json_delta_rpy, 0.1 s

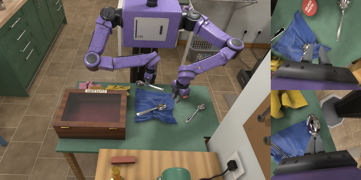R 281 -4 50, -2 -7 -100, -96 27 0, 6. L 454 152 111, -5 -3 -100, 86 50 -6, 23. Base. Camera 1150 -117 931, -68 3 -73, 0 100 4

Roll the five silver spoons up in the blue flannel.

{"right": {"position": {"x": -2.7, "y": 2.5, "z": -2.0}, "rotation": {"roll": 0.0, "pitch": 0.0, "yaw": 2.8}, "grip": 0.04}, "left": {"position": {"x": 0.4, "y": -13.9, "z": -1.4}, "rotation": {"roll": 0.3, "pitch": -0.5, "yaw": -1.1}}}
